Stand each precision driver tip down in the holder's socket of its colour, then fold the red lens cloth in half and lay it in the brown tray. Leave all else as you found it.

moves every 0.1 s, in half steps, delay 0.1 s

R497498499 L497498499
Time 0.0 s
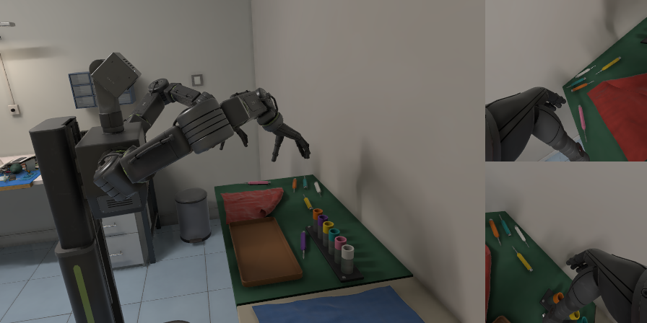C519 R529583497500600500597500524081t513490603i518589604m503590605r489590602l476588586e476538421 L484592569500600500403500476080t513510603i518411604m503410605r489410602l476412586e408540618

B501504499
B503514496
B506528491
B509540487
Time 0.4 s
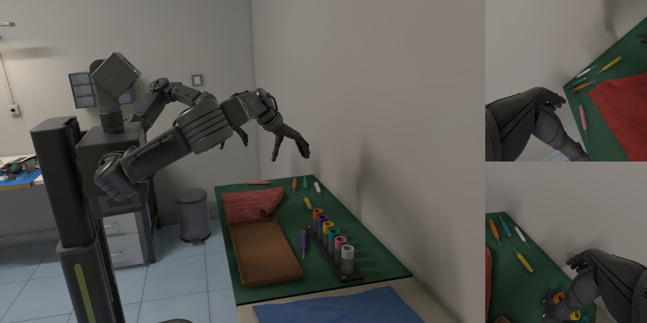C519 R529583499500600501597500523081t513490603i518589604m503590605r489590602l476588586e475538426 L485592572500600501403500477080t513510603i518411604m503410605r489410602l476412586e410540624

B511550485
B512556484
B513558482
B513556482
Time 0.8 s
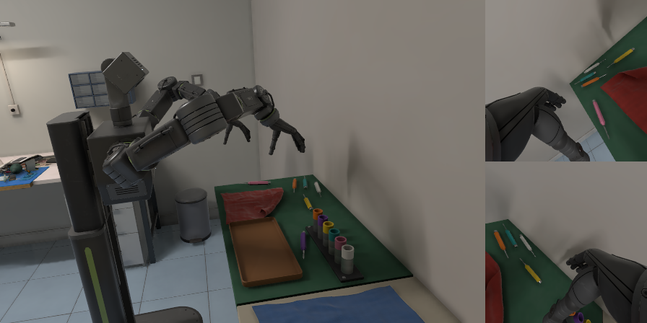C519 R529583518500600500598500518081t513490603i518589604m503590605r489590602l476588586e471538445 L488592593500600500402500482080t513510603i518411604m503410605r489410602l476412586e415540646

B511551484
B509542488
L498498494 B507530491
B504516495
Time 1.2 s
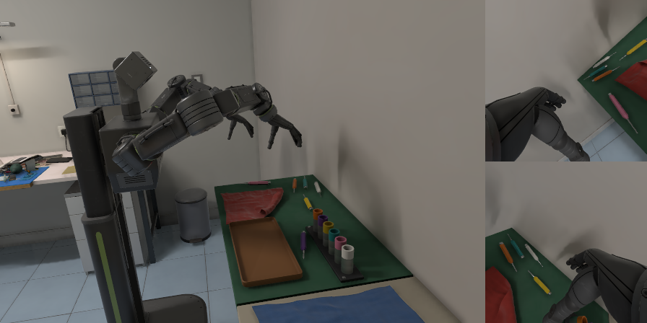C519 R529582531500600499599500514081t513490603i518589604m503590605r489590602l476588586e468538460 L491592608500600499401500486080t513510603i518411604m503410605r489410602l476412586e421540663

hold
R498500490
hold
hold
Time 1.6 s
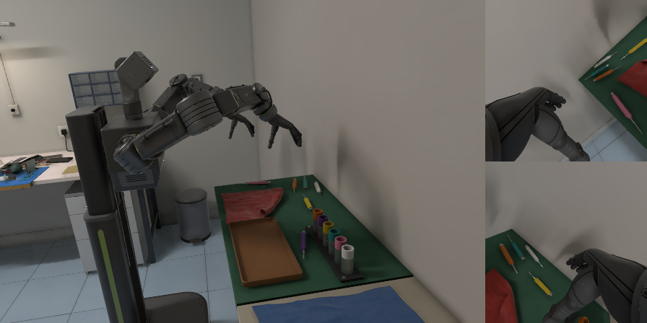C519 R529583530500600500599500514081t513490603i518589604m503590605r489590602l476588586e468538461 L492592607500600500401500486080t513510603i518411604m503410605r489410602l476412586e422540664

hold
hold
hold
hold
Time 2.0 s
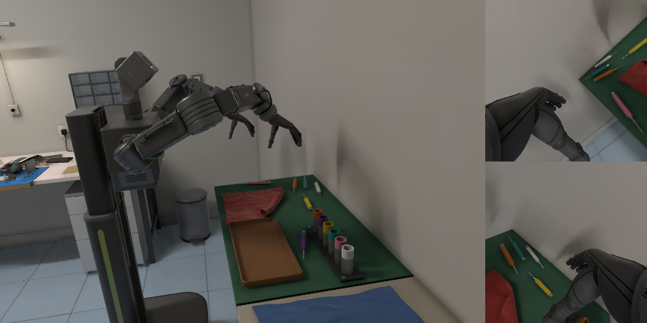C519 R529583531500600500599500514081t513490603i518589604m503590605r489590602l476588586e468538461 L492592608500600500401500486080t513510603i518411604m503410605r489410602l476412586e422540665

hold
Ri499500500m500494500r500499500
Ri497500500m500472495r500483501l501493503
Ri496500500m501453477r501456489l503469505
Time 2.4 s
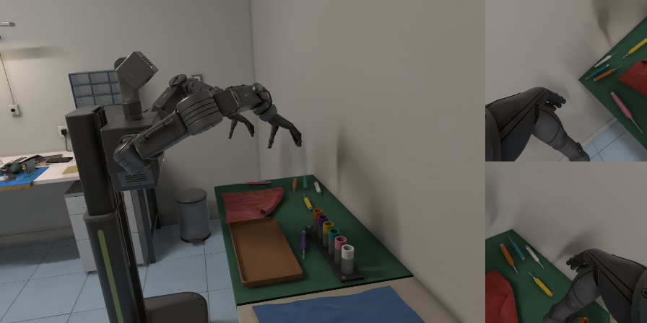C519 R529583531500600500599500514081t513490603i517589604m503580605r489586603l477586587e468538461 L492592608500600500401500486080t513510603i518411604m503410605r489410602l476412586e422540665

Ri496500500m502456463r502447464l506449489
Rm502475466r502463455l505454465
Rr501486467l504476460
Rm500498493r501499485l501496475
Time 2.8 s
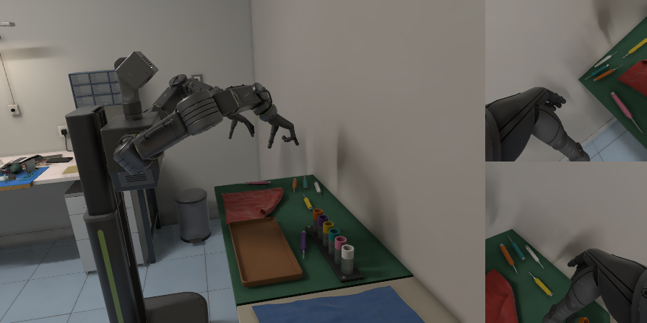C519 R529583531500600500599500514060t513489603i513588604m505537567r491533561l483532559e468538461 L492592608500600500401500486080t513510603i518411604m503410605r489410602l476412586e422540665

Rm500500495l500501491
R500500500t500502501i500497501r500501497
R510508504t500508501i500492501
R524520510500502500500t500511501i500488501l500500499
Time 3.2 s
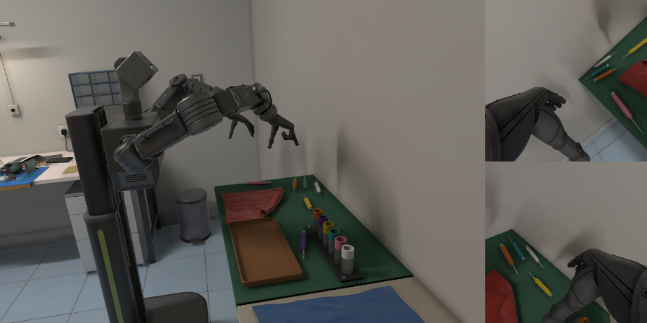C519 R530583531500600500599500514057t513491604i513584605m505537562r492534556l482533551e469538461 L492592608500600500401500486080t513510603i518411604m503410605r489410602l476412586e422540665

R546540518500504500500t500512501i500490500
R565558527500508500500
R581576534500512500500i500494499
R589588537501516497500t500503498i500490499e551544581
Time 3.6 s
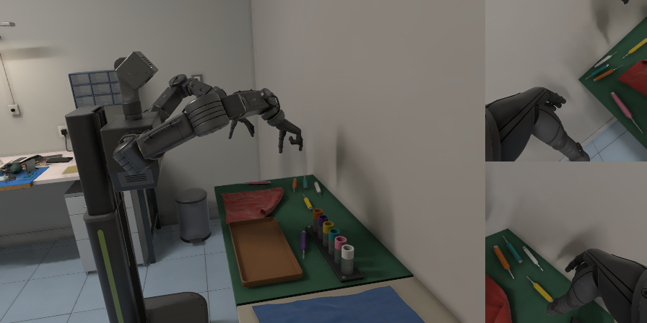C519 R539591535499600500599501510038t513504605i513573606m505537562r492534555l482533550e474542469 L492592608500600500401500486080t513510603i518411604m503410605r489410602l476412586e422540665

R591596536501516497500t500507499i500489500e549550586
R588600535501518497500t500510500i500488500
R583606533501518497500t500511500i500488500
R578610531501516497500t500511500i500489500
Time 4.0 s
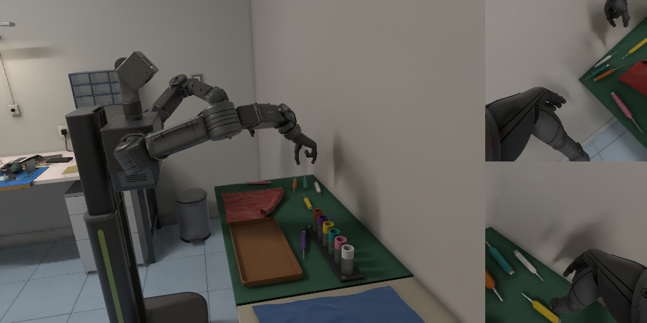C519 R554607541499600500600501500022t513513605i513559605m505537562r492534555l482533550e482551483 L492592608500600500401500486080t513510603i518411604m503410605r489410602l476412586e422540665

R567612526501514497500t500510500i500495500
R554610521501512497500t500510500i500497500
R537592515t500502499i501496499
R519570509t500505498i501491497m500500498r500500498l500500499
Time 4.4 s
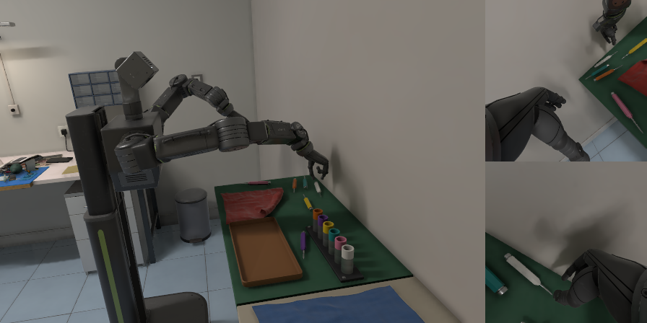C519 R564625545499600500600501494008t513524605i513552605m505537562r492534555l482533550e486564495 L492592608500600500401500486080t513510603i518411604m503410605r489410602l476412586e421540665

R508542503t500503500i500499500m500500501r500499500l500500501
Rt500503500i499500500m500500501l501500500
R499506498499500498500t500505499i500497499m500500499r500500499l500500499
Rt499501501i499502501m500500501r500501500l500500499
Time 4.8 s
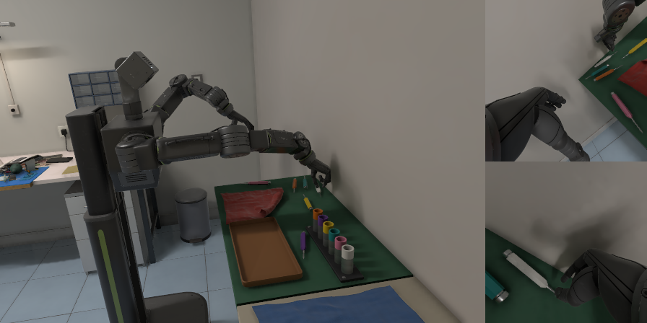C519 R565630545500600501600500493003t513527604i513548604m505537562r492533555l482533550e486568497 L492592608500600500401500486080t513510603i518411604m503410605r489410602l476412586e421540665

Rt500502500i500499500m500500499
Rt499499501i499504501m500500501r500500501l500500501
hold
Rt500499500
R495496498
Re500494504
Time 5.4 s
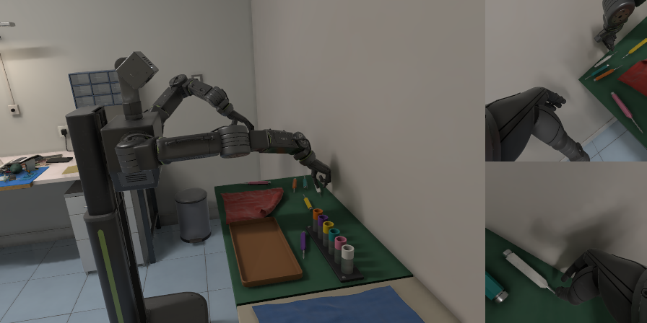C519 R565630545500600500600500493004t513527604i513551605m505537562r492534555l482533550e486568497 L492592608500600500401500486080t513510603i518411604m503410605r489410602l476412586e421540665

Ri500501500
R497498497
hold
hold
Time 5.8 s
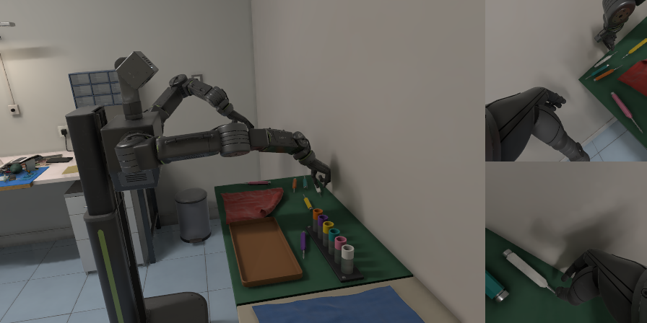C519 R565630545500600500600500493004t513527604i513551605m505537562r492534555l482533550e486567497 L492592608500600500401500486080t513510603i518411604m503410605r489410602l476412586e421540665

R498502510t500496500i500504500
R497504525t500494500i500506500
R496506538i499505500
R496508543
R497516536
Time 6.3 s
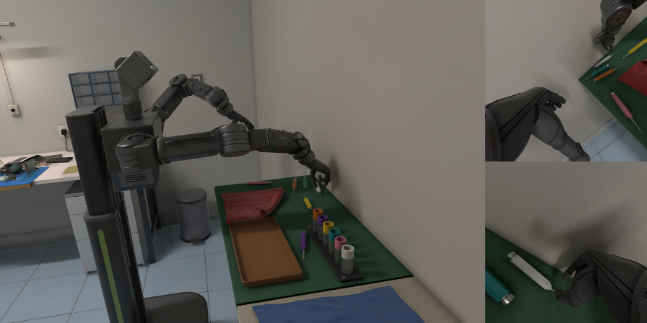C519 R565631549500600500600500493012t513522604i513556605m505537562r492534555l482533550e486569502 L492592608500600500401500486080t513510603i518411604m503410605r489410602l476412586e421540665

R498524527
R497530514
R498528505
R496522500
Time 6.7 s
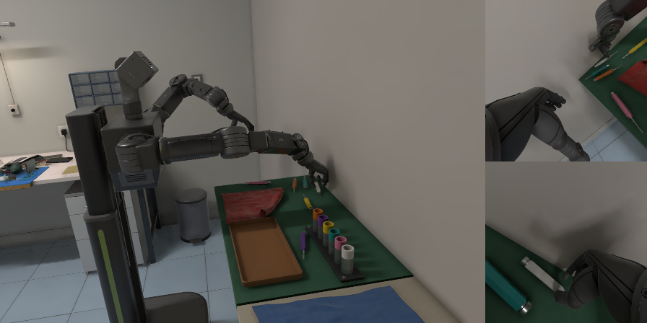C519 R565635554500600500600500493013t513521604i512556605m505537562r492534555l482533550e486572506 L492592608500600500401500486080t513510603i518411604m503410605r489410602l476412586e421540665

hold
hold
hold
hold
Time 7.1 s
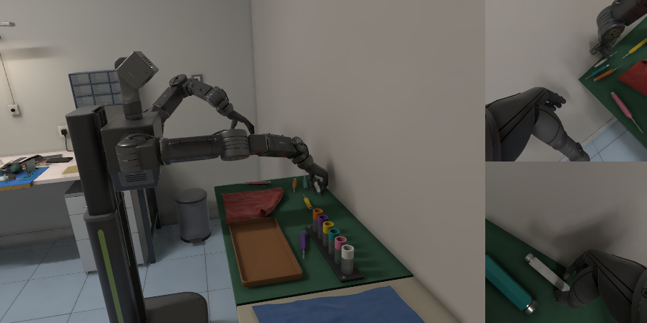C519 R565637554500600500600500493013t513521604i512556605m505537562r492534555l482533550e486573506 L492592608500600500401500486080t513510603i518411604m503410605r489410602l476412586e421540665

Rt500505500i500496500
R499500498
hold
Rt500504500i501496500
Ri500496500
